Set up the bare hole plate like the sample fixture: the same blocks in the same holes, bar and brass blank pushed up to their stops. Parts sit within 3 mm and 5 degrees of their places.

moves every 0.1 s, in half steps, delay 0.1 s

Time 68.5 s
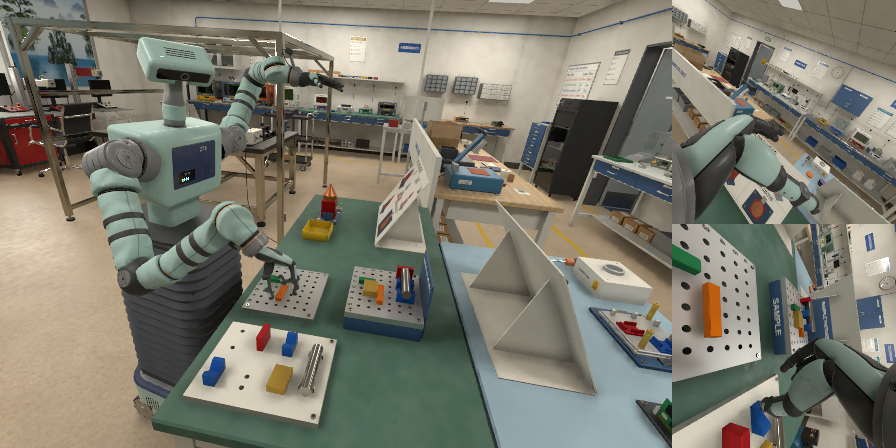C524 R479615400515588455595499531027t513512605i513566605m505536562e392616412 L497505538570528435432500427081t513510603i518411604m503411605e416504613

R519500447496538498500
R519502447497538500500
R518510448497538500500
R516522455497536500500
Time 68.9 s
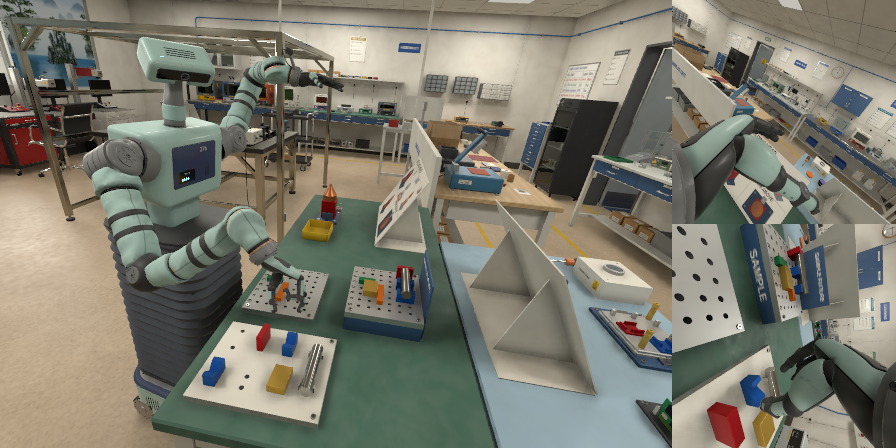C524 R484615388502588452600500503027t513512605i513566605m505536562e397613412 L497505538570528435432500427081t513510603i518411604m503411605e416504613

R510528469497524500500
R505528485497512500500
R500520494
R497510500
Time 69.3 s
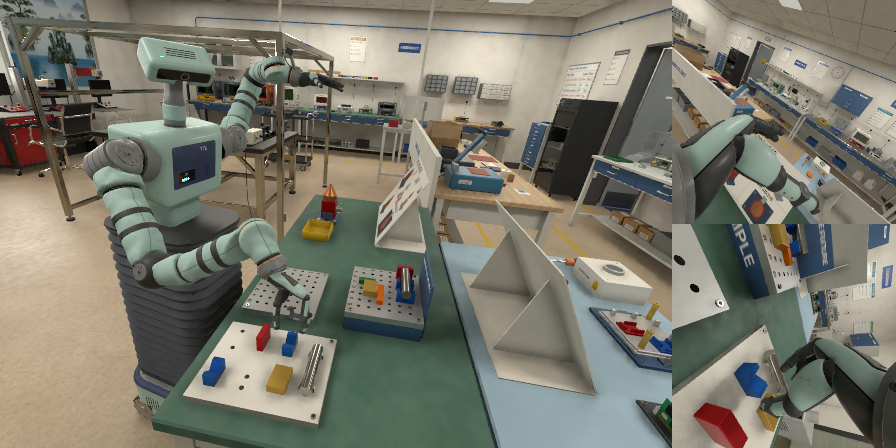C524 R486621380492587451599500484027t513512605i513566605m505536562e400612413 L497506538570528435432500427081t513510603i518411604m503411605e416504613

hold
hold
R499498501
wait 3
R499506501t500505500i500495500
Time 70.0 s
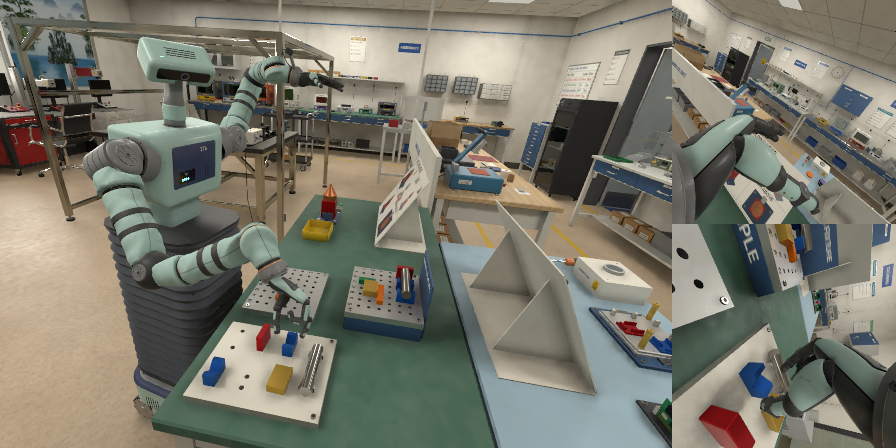C524 R486623380492587451599500484027t513512605i513566605m505536562e399612413 L497505538570528435432500427081t513510603i518411604m503411605e416504613

R500514500
R500520500t500505500
R499524501t500505500i500496500
R497524500t500505500i500496500
